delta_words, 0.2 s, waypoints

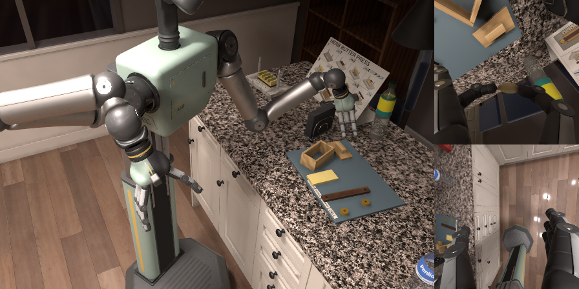R -103 736 673, 39 90 -18, -83 26 -49, 126, tips 0 -75 145, 23 74 147, 0 74 147, -23 74 147. L 569 987 1388, 50 86 11, 25 -27 93, 32, tips 0 27 129, 23 -98 133, 0 -23 130, -23 -99 132. Base. Camera 1187, 1 63 77, 100 -1 0

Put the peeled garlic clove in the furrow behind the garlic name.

R right 0i500500500m500500500 L left 8 up 14 away 16 tipnear 2 ccw 5 tipright 3 close 2t500499500i500497497m500501500r500500500 B500500500
